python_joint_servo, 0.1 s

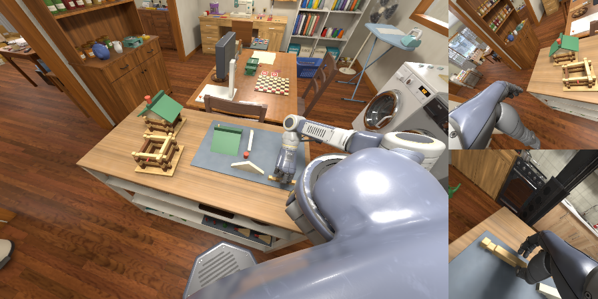R joints 86 80 -112 81 108 -100 -143, 256 -421 49, -6 4 -100, -74 66 7, 23, tips 15 27 125, 24 65 125, 6 66 126, -10 41 65, -22 39 60. L joints 61 95 -41 97 79 -107 30, 465 305 428, 0 0 -100, -100 0 0, 96, tips 15 12 123, 21 -106 124, 4 -106 125, -13 -107 122, -28 -104 102. Torso joints 629. Base. Head -28 51. Camera 100 -36 644, 55 -30 -78, -47 -88 0
right.servo_j([1.502, 1.389, -1.952, 1.416, 1.881, -1.738, -2.489])
right.gripper.move(0.023)
right.move_thumb(0.015, 0.027, 0.125)
right.move_index(0.024, 0.065, 0.125)
right.move_middle(0.006, 0.066, 0.126)
right.move_ring(-0.010, 0.041, 0.065)
right.move_little(-0.022, 0.039, 0.060)
left.servo_j([1.067, 1.654, -0.724, 1.689, 1.371, -1.865, 0.520])
left.gripper.move(0.096)
left.move_thumb(0.015, 0.012, 0.123)
left.move_index(0.021, -0.106, 0.124)
left.move_middle(0.004, -0.106, 0.125)
left.move_ring(-0.013, -0.107, 0.122)
left.move_little(-0.028, -0.104, 0.102)
torso.move(0.629)
base.move(0.000, 0.000, 0.000)
head.move(-0.493, 0.895)

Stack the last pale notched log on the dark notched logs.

right.servo_j([1.495, 1.368, -1.963, 1.397, 1.862, -1.729, -2.505])
right.move_middle(0.006, 0.067, 0.126)
right.move_little(-0.021, 0.039, 0.060)
head.move(-0.491, 0.893)
